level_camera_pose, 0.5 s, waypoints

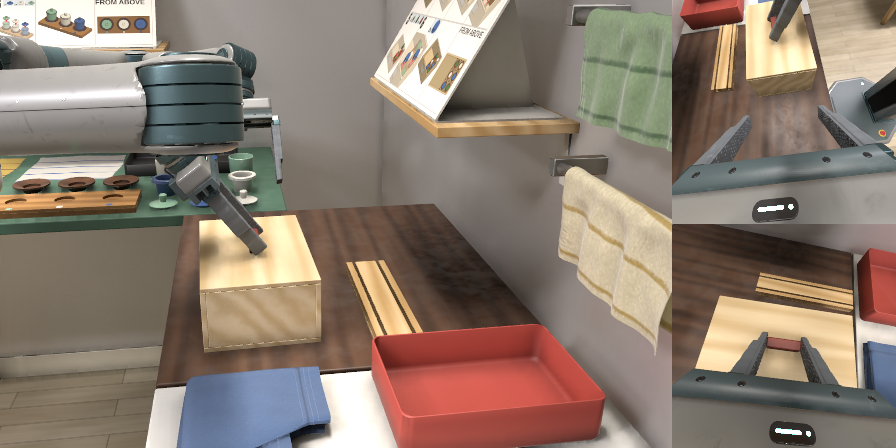R -132 410 1028, 58 81 11, 19 0 -98, 59. L -180 388 1291, 12 79 -60, -98 1 -19, 124. Base. Camera 532, 0 35 94, 100 0 0
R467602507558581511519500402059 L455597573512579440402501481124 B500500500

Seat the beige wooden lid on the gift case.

R467604507557582510519499402050 L455597573512579440402500481124
